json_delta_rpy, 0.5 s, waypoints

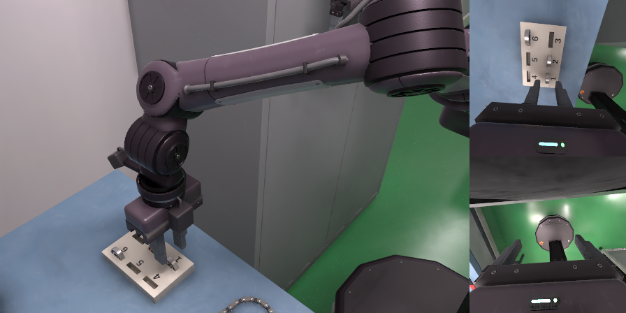R 370 64 221, 0 0 -100, 0 -100 0, 110. L 323 633 61, 0 1 -100, 2 -100 -1, 31. Camera -68 916 640, 52 -58 -64, -74 -67 1

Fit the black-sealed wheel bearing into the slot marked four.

{"right": {"position": {"x": -0.2, "y": 0.0, "z": -0.2}, "rotation": {"roll": 0.1, "pitch": -0.1, "yaw": 0.0}}, "left": {"position": {"x": 0.3, "y": -0.7, "z": -24.0}, "rotation": {"roll": -0.4, "pitch": -0.3, "yaw": 0.0}}}
